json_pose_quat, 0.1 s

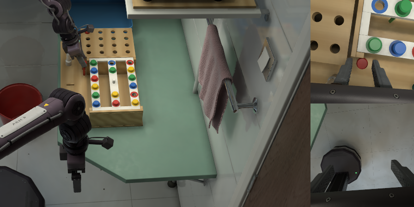R 419 -308 1063, 0 0 -100, 0 -100 0, 110. L 439 369 837, 34 3 -94, 8 -100 0, 37. Base. Camera 446 -1114 2317, 14 64 -76, 99 -10 9
{"right": {"position": [0.419, -0.308, 1.063], "rotation": [0.001, 1.000, 0.000, 0.002], "gripper": 0.110}, "left": {"position": [0.439, 0.369, 0.837], "rotation": [0.008, -0.984, -0.041, -0.175], "gripper": 0.037}, "base": [0.000, 0.000, 0.000]}

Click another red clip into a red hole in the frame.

{"left": {"position": [0.439, 0.369, 0.833], "rotation": [0.007, -0.984, -0.041, -0.176]}}
